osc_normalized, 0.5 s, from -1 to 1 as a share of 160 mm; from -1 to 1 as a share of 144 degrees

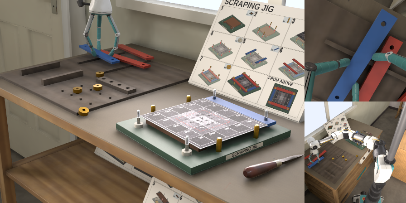R 701 -274 41, 0 8 -100, 82 -57 -4, 57, tips 0 -18 201, 37 23 199, -37 23 199. Base. Camera -891 -947 508, 90 26 -36, 28 -96 0

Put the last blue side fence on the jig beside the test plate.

[-0.482, -0.317, 0.317, -0.001, 0.000, -0.003, 0.52, 0.000, 0.000, 0.000, 0.000, 0.000, 0.000, 0.000, 0.000, 0.000, 0.000, 0.000, 0.000]
